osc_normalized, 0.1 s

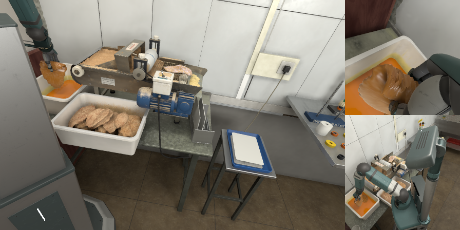R 504 -288 963, -7 10 -99, 78 -61 -12, 10, tips 17 37 122, 21 60 124, 4 63 125. Base. Camera -619 -56 1465, 53 -60 -60, -68 -72 12

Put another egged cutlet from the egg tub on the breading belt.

[-0.003, -0.004, 0.077, 0.027, 0.030, 0.001, 1.00, 0.000, 0.000, 0.000, 0.000, 0.000, 0.000, 0.000, 0.000, 0.000, 0.000, 0.000, 0.000]
